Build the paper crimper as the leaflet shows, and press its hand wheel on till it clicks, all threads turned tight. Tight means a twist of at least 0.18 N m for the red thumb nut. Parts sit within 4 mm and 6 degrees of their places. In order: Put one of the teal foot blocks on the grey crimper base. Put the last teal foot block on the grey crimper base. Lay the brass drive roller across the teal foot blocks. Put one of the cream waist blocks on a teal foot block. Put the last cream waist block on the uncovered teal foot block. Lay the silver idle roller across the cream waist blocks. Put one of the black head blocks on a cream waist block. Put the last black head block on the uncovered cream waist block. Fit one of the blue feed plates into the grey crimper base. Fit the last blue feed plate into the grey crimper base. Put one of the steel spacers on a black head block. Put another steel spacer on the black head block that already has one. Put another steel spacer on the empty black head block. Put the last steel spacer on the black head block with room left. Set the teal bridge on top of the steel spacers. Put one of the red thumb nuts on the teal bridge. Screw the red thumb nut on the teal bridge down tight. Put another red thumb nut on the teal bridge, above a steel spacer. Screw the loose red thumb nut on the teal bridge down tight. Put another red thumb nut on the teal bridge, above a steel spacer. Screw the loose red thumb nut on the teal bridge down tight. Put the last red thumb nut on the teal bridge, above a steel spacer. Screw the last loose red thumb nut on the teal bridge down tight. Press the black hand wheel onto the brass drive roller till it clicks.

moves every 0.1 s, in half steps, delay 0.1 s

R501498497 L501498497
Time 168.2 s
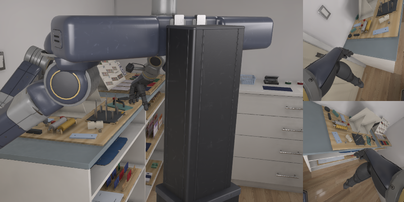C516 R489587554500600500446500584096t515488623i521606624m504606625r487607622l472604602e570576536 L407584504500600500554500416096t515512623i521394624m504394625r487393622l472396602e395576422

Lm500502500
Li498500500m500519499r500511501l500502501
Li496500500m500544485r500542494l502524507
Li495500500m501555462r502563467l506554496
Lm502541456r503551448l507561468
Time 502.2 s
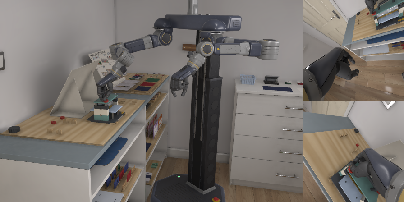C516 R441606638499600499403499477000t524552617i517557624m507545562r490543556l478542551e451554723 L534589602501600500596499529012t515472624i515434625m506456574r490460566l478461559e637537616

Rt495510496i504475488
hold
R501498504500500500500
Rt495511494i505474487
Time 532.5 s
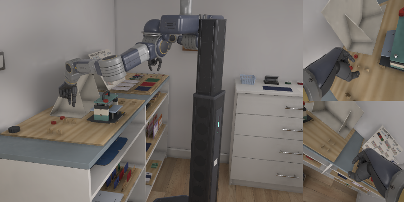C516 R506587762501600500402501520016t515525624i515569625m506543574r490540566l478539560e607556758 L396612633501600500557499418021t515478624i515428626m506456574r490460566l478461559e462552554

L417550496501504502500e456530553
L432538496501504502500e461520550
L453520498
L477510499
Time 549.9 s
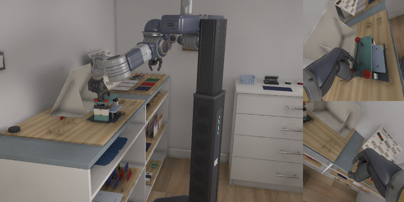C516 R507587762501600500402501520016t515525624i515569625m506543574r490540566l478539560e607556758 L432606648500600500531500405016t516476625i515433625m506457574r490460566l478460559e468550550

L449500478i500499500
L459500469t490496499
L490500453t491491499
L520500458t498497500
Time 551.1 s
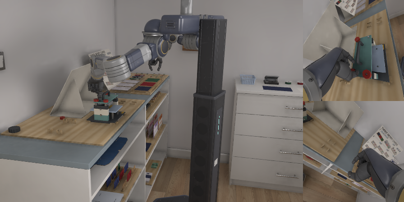C516 R506587762501600500402501520016t515525624i515569625m506543574r490540566l478539560e607556758 L432606648500600500531500405016t516476624i516433625m506456574r490460566l478460559e468551550

L449498478
L459498471t491496499
L492500452t492491499e537496478
L520500458t498497500
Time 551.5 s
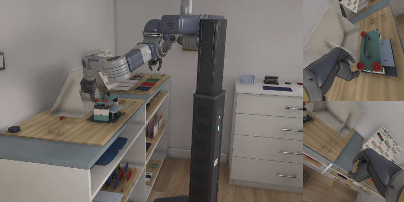C516 R506587762501600500402501520016t515525624i515569625m506543574r490540566l478539560e607556758 L424606642500600500531500405017t515476624i515432625m506456574r490460566l478460559e468551550

L539498492t501500500
L549498516t502501500
L557498520i501502500
L542500527i502509499
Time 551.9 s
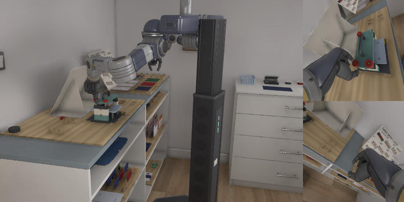C516 R506587762501600500402501520016t515525624i515569625m506543574r490540566l478539560e607556758 L431606640500600500532500405020t515475624i514424626m506456574r490460566l478460559e474551547

L510500545i501509499
L481500539i500502499e446498529
L462500506
L457498482i500499500
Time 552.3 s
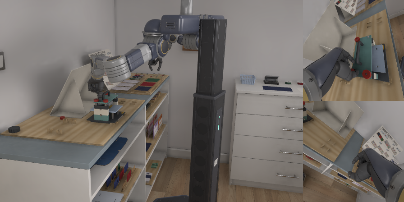C516 R506587762501600500402501520016t515525624i515569625m506543574r490540566l478539560e607556758 L431606648500600500531500405016t517475624i515433625m506456574r490460566l478460559e468551550

L451498477
L462500478t490499500i499498501
L495500483t489494499
L523500487
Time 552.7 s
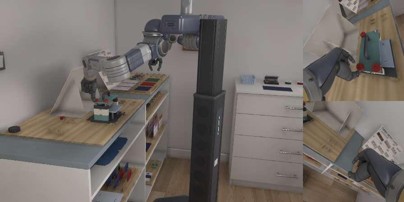C516 R506587762501600500402501520016t515525624i515569625m506543574r490540566l478539560e607556758 L424606643500600500531500405019t515477625i515431626m506456574r490460566l478460559e467551551

L530498495t500499500i500499500
L523498501500484500500t502500500
L513500500500456500500
L504500499500438500500
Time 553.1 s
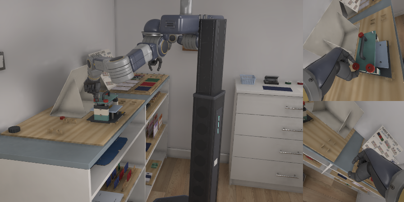C516 R506587762501600500402501520016t515525624i515569625m506543574r490540566l478539560e607556758 L429606643500600500540500408018t514476624i515430626m506456574r490460566l478460559e471551548

L502500499500434500500
L501498502500432500500
L500498500500430500500
L500498500501444502500
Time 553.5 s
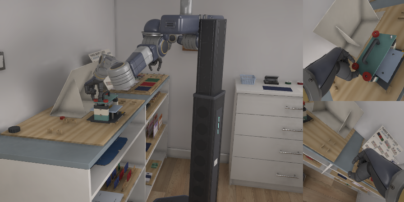C516 R506587762501600500402501520016t515525624i515569625m506543574r490540566l478539560e607556758 L429606643501600500579500439018t515476624i515430626m506456574r490460566l478460559e472558550

L500498500501472502500
hold
hold
hold
hold
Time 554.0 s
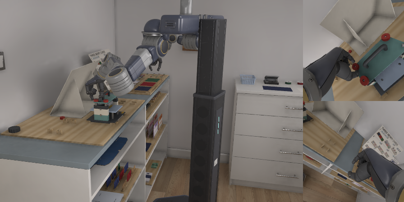C516 R506587762501600500402501520016t515525624i515569625m506543574r490540566l478539560e607556758 L429606643500600501590501456018t515476624i515430626m506456574r490460566l478460559e470564554

hold
L502502499
hold
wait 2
L501498496i500501500
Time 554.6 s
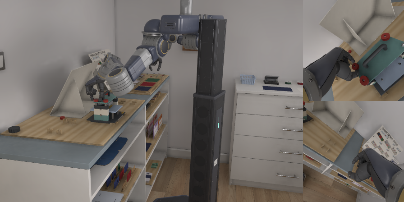C516 R506587762501600500402501520016t515525624i515569625m506543574r490540566l478539560e607556758 L429607643500600500589500455018t515476624i515430626m506456574r490460566l478460559e470565554

L501496496t500496500i500506500e497488497
Lt500488500i501512500e495490497
Li500507500
Lt500497500i500503499
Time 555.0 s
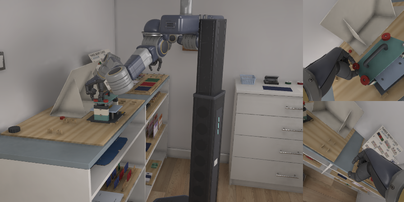C516 R506587762501600500402501520016t515525624i515569625m506543574r490540566l478539560e607556758 L429606643500600501589500455012t515473625i515435626m506456574r490460566l478460559e470563553

Lt501489496i502514495m500500498r500500499l501500499
Lt502478491i504526489m500500497r500500497l501500497
L501500497500504500500t504470487i506532485
L501498497500516500500i506530486m500500497r500500497
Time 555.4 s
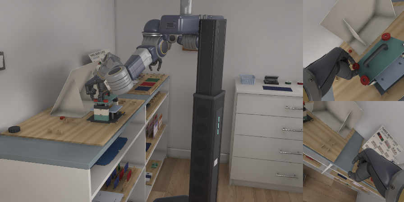C516 R506587762501600500402501520016t515525624i515569625m506543574r490540566l478539560e607556758 L429606643500600500590500455010t515471624i515436626m506456573r490460565l479460558e470563553

L504498499500530500500t503470488i506531487m500500497r500500497l500500498
L504498499500538500500i506531486m500500497l500500498
L504498501500538500500t501474490i505528488m500500497r500500497l500499498
L504498501500538500500t501473489i506531486m500500497r500500497l500499498
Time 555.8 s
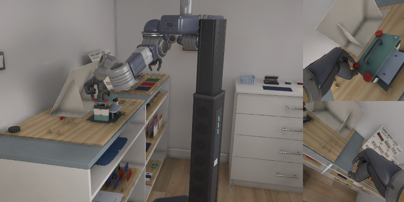C516 R506587762501600500402501520016t515525624i515569625m506543574r490540566l478539560e607556758 L428606642500600500577500436009t517470624i515437626m506456569r490460561l479460555e472558550

L505498503500540500500t501471488i506532485m500500497l500499498
L507498502502540499500m500500497r500499498l500499498
L507498502502538499500t500472489m500500497l500499498
L507498502499538498500
